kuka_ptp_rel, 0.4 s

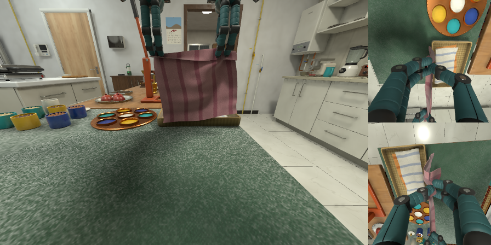R joints 122 50 -71 79 99 -100 -123, 573 -102 234, 6 0 -100, -100 0 -6, 0, tips 0 1 142, 12 13 144, -12 11 145. L joints 140 48 -101 78 -62 83 54, 570 73 233, 6 0 -100, 100 0 6, 0, tips 0 5 141, 12 -3 143, -12 -2 144. Torso joints 398. Base. Head 0 22. Camera 190 0 182, 93 0 -38, 0 -100 0

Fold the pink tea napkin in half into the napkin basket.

R: PTP_REL {A1 -2.46, A2 0.19, A3 -0.28, A4 2.09, A5 -1.45, A6 2.06, A7 0.97}
L: PTP_REL {A1 -0.67, A2 0.17, A3 -0.20, A4 1.16, A5 -0.57, A6 -1.08, A7 0.68}
